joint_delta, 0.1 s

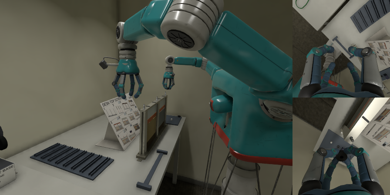R joints 98 107 -91 100 -72 91 -146, 373 -543 314, 1 0 -100, 93 -38 0, 20, tips 0 -16 122, 18 0 122, 0 18 122, -16 0 122. L joints 116 48 -91 81 -61 91 48, 499 152 373, 0 0 -100, 99 -11 0, 50, tips 0 32 123, 32 0 123, 0 -32 123, -32 0 123. Torso joints 399. Base. Camera 335 708 477, 16 -97 -19, -98 -17 3

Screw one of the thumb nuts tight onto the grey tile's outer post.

R549481472507507512449485t500515491i481500490m500480489r522500487 L500500500500500500500499t500500500i500500500m500500500r500500500
